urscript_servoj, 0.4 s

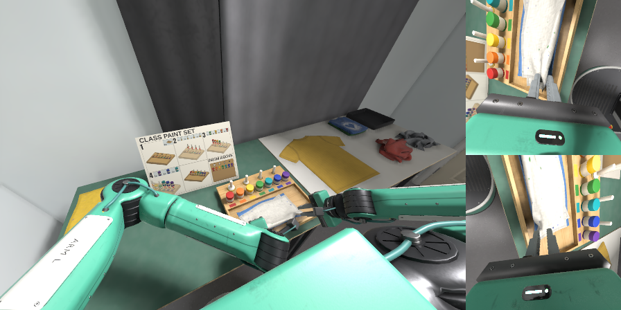R joints 49 110 -96 142 -145 24 -31, 312 -413 72, 49 21 -84, 86 0 50, 15. L joints 74 -15 -108 113 -141 94 39, 309 -210 72, 49 -23 -84, -87 -1 -50, 14. Torso joints 685. Base. Camera 130 -37 643, 69 -29 -66, -39 -92 0
servoj([0.8488, 1.9196, -1.6674, 2.4733, -2.5352, 0.4113, -0.5477]) # right
rq_move(220) # right
servoj([1.2895, -0.2608, -1.8811, 1.9732, -2.4641, 1.6330, 0.6802]) # left
rq_move(221) # left
set_torso([0.685])
set_base([0.000, 0.000, 0.0000])

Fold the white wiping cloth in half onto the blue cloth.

servoj([0.6695, 1.9466, -1.3400, 2.4822, -2.0785, 0.5151, -0.8003]) # right
rq_move(199) # right
servoj([1.3092, -0.2115, -1.7550, 1.9803, -2.3149, 1.6052, 0.6011]) # left
rq_move(199) # left
set_base([0.000, 0.000, 0.0004])
